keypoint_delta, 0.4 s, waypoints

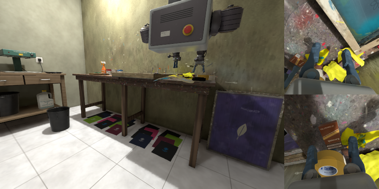R 535 -32 1058, 0 100 0, -84 0 55, 72. L 346 -74 1177, 0 100 0, -5 0 100, 49. Base. Camera 770, 1 20 98, 100 -3 0

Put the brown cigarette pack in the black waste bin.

R500500500501500500501500500 L500507507505499500499499500
